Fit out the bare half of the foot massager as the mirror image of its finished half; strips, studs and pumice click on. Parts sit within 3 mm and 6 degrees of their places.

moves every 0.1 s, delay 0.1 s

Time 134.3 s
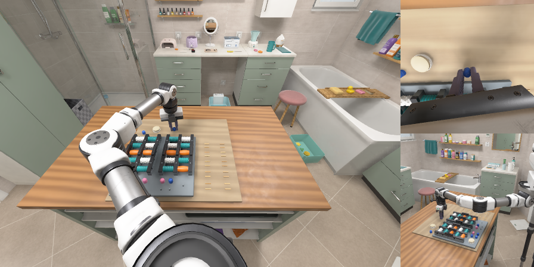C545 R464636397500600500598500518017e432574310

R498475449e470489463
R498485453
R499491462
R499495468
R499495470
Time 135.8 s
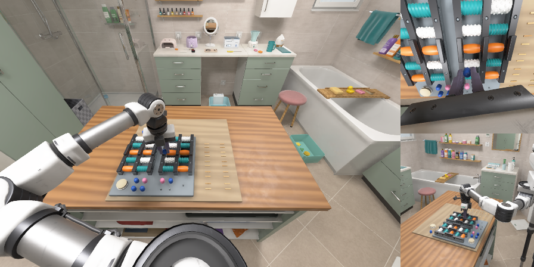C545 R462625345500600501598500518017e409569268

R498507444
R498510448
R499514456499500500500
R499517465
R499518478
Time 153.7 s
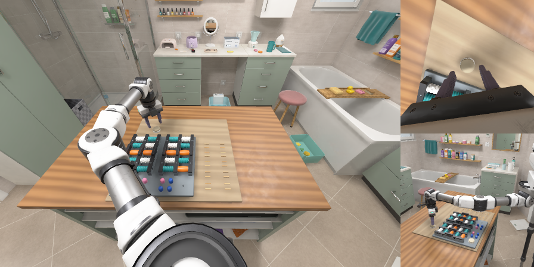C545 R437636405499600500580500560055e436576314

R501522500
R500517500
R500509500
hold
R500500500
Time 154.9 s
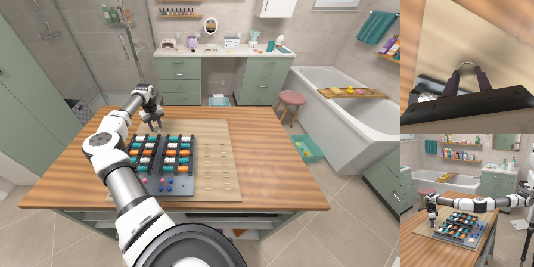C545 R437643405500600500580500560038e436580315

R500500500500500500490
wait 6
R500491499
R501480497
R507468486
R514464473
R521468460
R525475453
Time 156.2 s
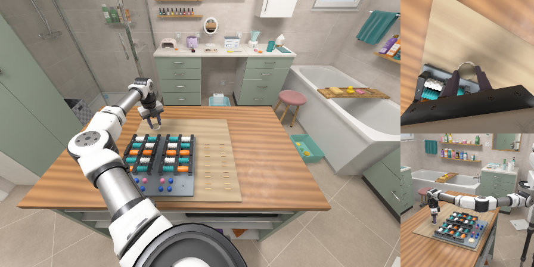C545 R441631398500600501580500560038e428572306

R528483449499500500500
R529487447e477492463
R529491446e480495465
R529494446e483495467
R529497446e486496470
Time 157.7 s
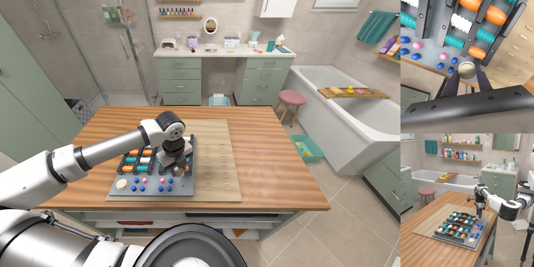C545 R481628323500600500580500560038e409566267

R505519491
R501515498
R500509500
R500504500
R500502500
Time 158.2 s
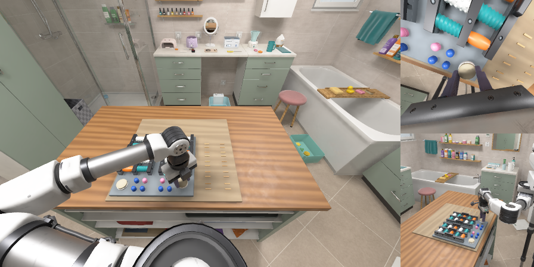C545 R483635320500600500580500560038e409569267

hold
hold
hold
R501502500
R501505500500500499500
R501507500
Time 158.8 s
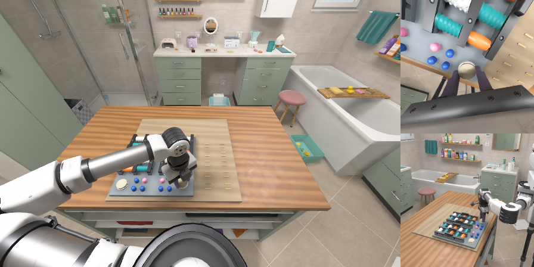C545 R483636320500600500580500560038e409570267

R500507501
R500508500
R500510500
R500513500
R500517500
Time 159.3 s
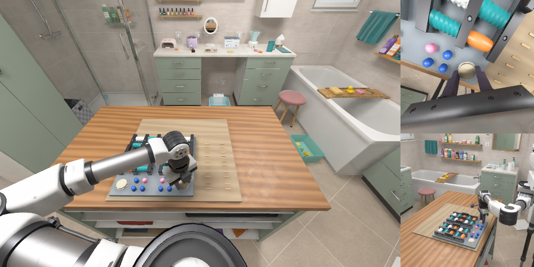C545 R483639320501600500580499560038e409572268

R500517501
hold
hold
R500506501
R500500501
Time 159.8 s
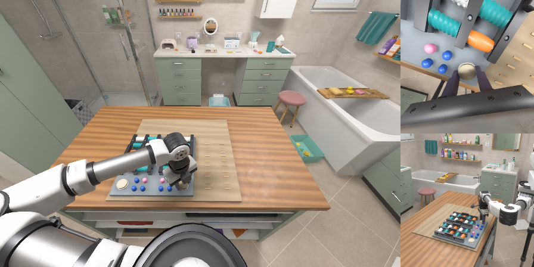C544 R483641320500600501580499560038e409572269

R500498501
hold
hold
R500500500500500500500
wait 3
R500500500500500500510
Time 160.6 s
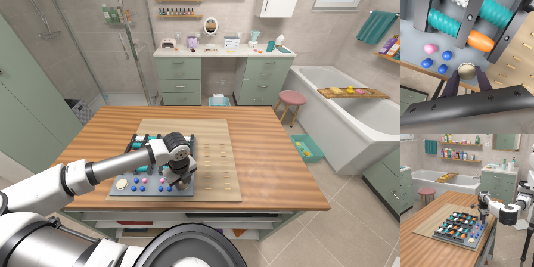C545 R483640320500600500580500560038e409572268

hold
hold
hold
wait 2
R500491500
R500479500
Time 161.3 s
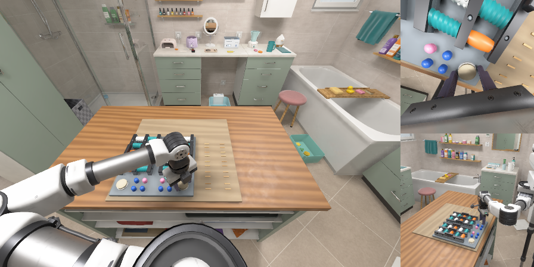C545 R483640320501600500580500560048e409571268

R500464501
R500453500500500500540
R501445500500500500540
R500444499500500500540
R500450500500500500540
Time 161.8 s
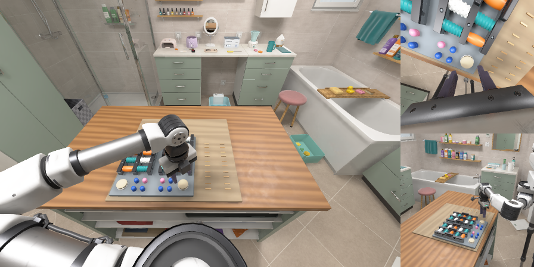C545 R483619320500600500580499560054e410560265

R500458500500500500540
R500471500500500500534
R500482500
R500492500
R500497500
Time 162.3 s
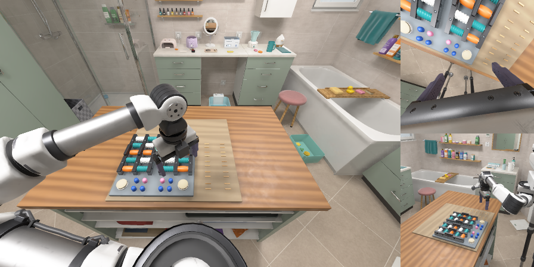C545 R483603320500600501580499560110e412554264

hold
R500500500
hold
hold
hold
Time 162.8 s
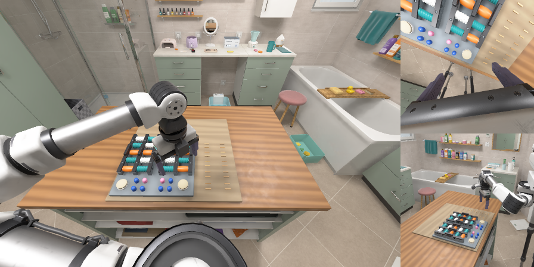C545 R483602320500600501580499560110e412554264

hold
hold
hold
hold
hold
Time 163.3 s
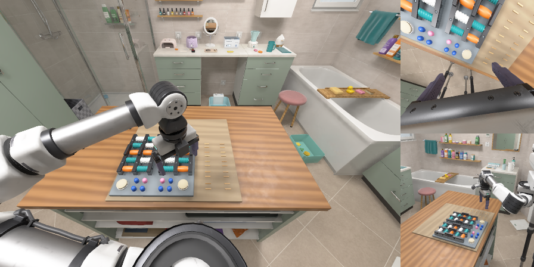C545 R483602320500600501580499560110e412554264

done
